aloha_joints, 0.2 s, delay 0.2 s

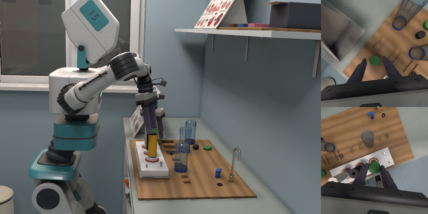R joints 129 37 -109 123 -72 83 -72, 378 -152 193, 18 -10 -98, -47 -88 0, 44. L joints 114 32 -122 118 -94 76 -48, 432 190 62, 20 23 -95, 76 -65 0, 60. Torso joints 327. Base. Camera 252 -1618 619, 11 97 -22, 99 -10 5
[1.998, 0.560, -2.135, 2.056, -1.637, 1.327, -0.841, 0.47, 2.258, 0.648, -1.896, 2.153, -1.256, 1.453, -1.254, 0.34, 0.327, 0.000, 0.000, 0.000]

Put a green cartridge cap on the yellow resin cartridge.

[1.998, 0.560, -2.135, 2.056, -1.637, 1.327, -0.841, 0.47, 2.244, 0.650, -1.904, 2.152, -1.273, 1.445, -1.256, 0.28, 0.327, 0.000, 0.000, 0.000]
